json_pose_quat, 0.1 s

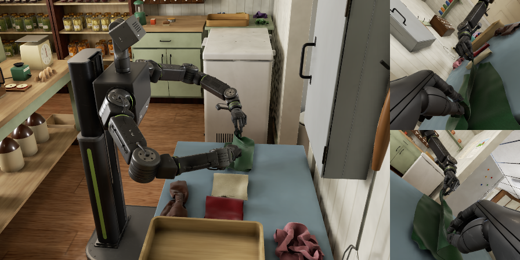R 520 -129 818, 16 44 -88, 27 84 47, 0, tips 14 38 102, 19 47 105, 4 44 104, -8 36 47, -19 35 43. L 537 114 818, 14 -45 -88, -26 85 -47, 0, tips 12 -36 106, 22 -43 106, 2 -39 106, -8 -36 47, -18 -35 43. Base. Camera 561 -1469 1675, -13 87 -47, 99 13 -3
{"right": {"position": [0.520, -0.129, 0.818], "rotation": [0.044, 0.149, 0.959, 0.238], "gripper": 0.000, "thumb": [0.014, 0.038, 0.102], "index": [0.019, 0.047, 0.105], "middle": [0.004, 0.044, 0.104], "ring": [-0.008, 0.036, 0.047], "little": [-0.019, 0.035, 0.043]}, "left": {"position": [0.537, 0.114, 0.818], "rotation": [0.037, -0.143, 0.960, -0.238], "gripper": 0.000, "thumb": [0.012, -0.036, 0.106], "index": [0.022, -0.043, 0.106], "middle": [0.002, -0.039, 0.106], "ring": [-0.008, -0.036, 0.047], "little": [-0.018, -0.035, 0.043]}, "base": [0.000, 0.000, 0.000]}

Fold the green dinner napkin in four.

{"right": {"position": [0.503, -0.128, 0.807], "rotation": [0.035, 0.123, 0.963, 0.239], "thumb": [0.014, 0.043, 0.101], "index": [0.019, 0.042, 0.104], "middle": [0.005, 0.042, 0.103], "little": [-0.018, 0.035, 0.043]}, "left": {"position": [0.521, 0.116, 0.807], "rotation": [0.033, -0.131, 0.962, -0.239], "thumb": [0.013, -0.053, 0.100], "index": [0.018, -0.035, 0.103], "middle": [0.004, -0.032, 0.102], "ring": [-0.009, -0.035, 0.047]}}
